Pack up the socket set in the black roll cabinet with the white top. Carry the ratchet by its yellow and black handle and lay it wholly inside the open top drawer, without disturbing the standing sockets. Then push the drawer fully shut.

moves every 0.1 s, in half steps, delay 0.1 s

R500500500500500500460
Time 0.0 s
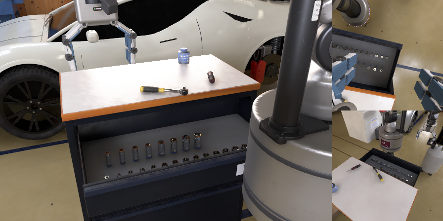C527 R463561417500600500405500468119e541472410

R501500503500500500460
R501502505498502499460
R507504516496508500460
R511506529493514500460
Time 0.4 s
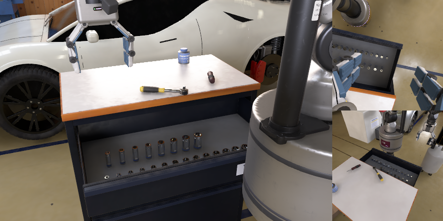C527 R464561417500600499405500469102e541472410

R516510548489522503468
R521514563485528503500
R525516572484534504500
R526516575484536504500
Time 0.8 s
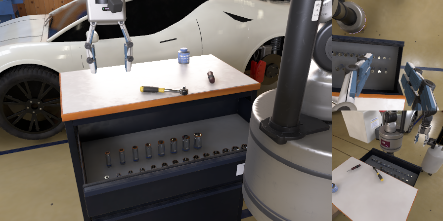C527 R467563427498600491401497485066e543471415

R527516573484538504500
R526518575484538504500
R524520574484538504500
R524520574484538507500
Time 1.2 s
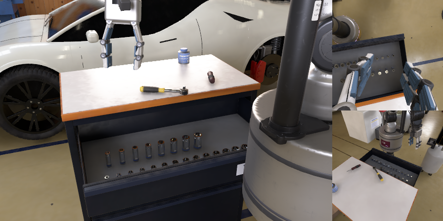C527 R472566442491598481401493511066e547470423

R525520572486538508500
R526518571487538506500
R526520571487536506500
R523522571487536506500
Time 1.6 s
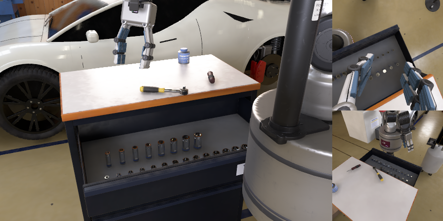C527 R477570456481595475408491537066e550471431

R522522573489538507500
R523522571489540507500
R523522571490540510500
R525524572490538510500
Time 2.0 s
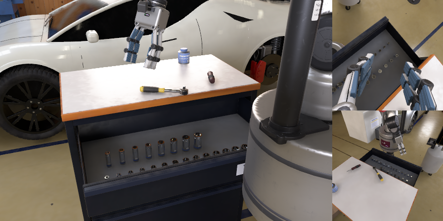C527 R482575470469591473421491561066e553472439

R524524574491538508500
R525526572491538508500
R525526572491540508500
R526528575491540508500
